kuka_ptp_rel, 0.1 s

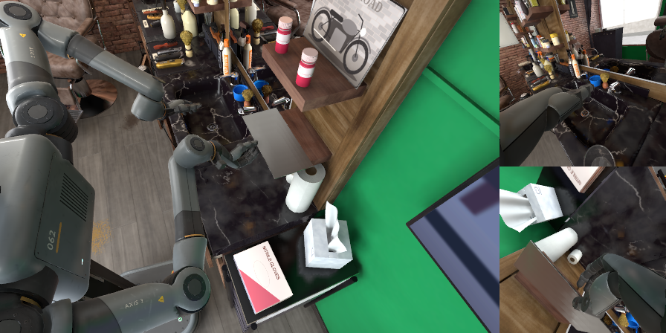R joints 56 5 -71 89 1 -78 -111, 587 200 1189, 94 34 4, 7 -7 -99, 18, tips 17 30 124, 25 64 124, 6 64 124, -14 64 121. L joints 80 124 -106 136 -143 58 -46, 400 441 1110, 39 -9 -92, -29 -96 -3, 4, tips 71 -87 86, 29 -105 120, 6 -110 128, -18 -104 122. Torso joints 839. Camera 411 -299 1851, 18 54 -83, 96 -26 4

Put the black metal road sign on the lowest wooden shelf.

R: PTP_REL {A1 0.20, A2 -1.02, A3 0.77, A4 -0.32, A5 0.73, A6 -0.85, A7 0.43}
R: GRIP(18.6)
L: PTP_REL {A1 -0.01, A2 -0.10, A3 -0.02, A4 -0.15, A5 0.03, A6 -0.07, A7 -0.01}
L: GRIP(3.6)
